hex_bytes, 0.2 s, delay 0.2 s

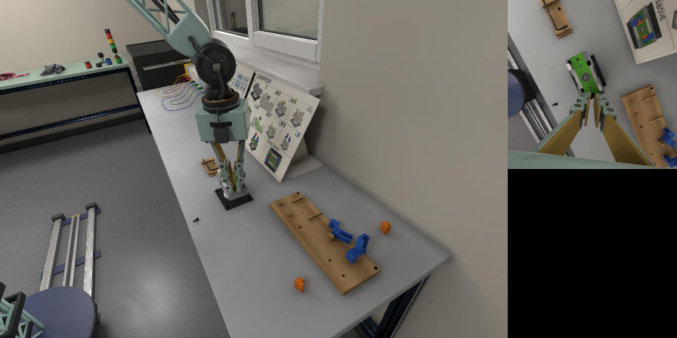R -94 461 577, 1 100 0, 100 -1 -8, 9. Base. Camera 557, -5 58 81, 100 8 0

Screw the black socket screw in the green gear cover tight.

8067D67FF7F6818BF5FFF800800800
